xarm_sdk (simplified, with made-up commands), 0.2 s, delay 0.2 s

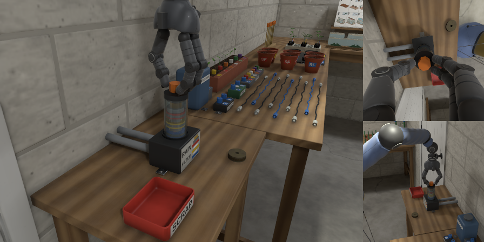R 700 53 212, 0 0 -100, -100 -6 0, 38, tips 0 -31 177, 15 29 178, -15 29 178. Camera 272 492 398, 61 -67 -42, -73 -68 2
arm.set_servo_cartesian([700.4, 52.7, 212.5, -179.7, 0.2, -86.7])
arm.set_gripper_position(210)
arm.move_thumb(0.0, -30.9, 177.0)
arm.move_index(15.2, 29.3, 178.2)
arm.move_middle(-15.2, 29.2, 177.8)

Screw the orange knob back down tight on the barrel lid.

arm.set_servo_cartesian([699.2, 55.7, 213.1, -179.8, -0.2, -39.6])
arm.set_gripper_position(211)
arm.move_thumb(0.0, -31.5, 177.0)
arm.move_index(15.2, 29.2, 178.3)
arm.move_middle(-15.2, 30.0, 177.7)
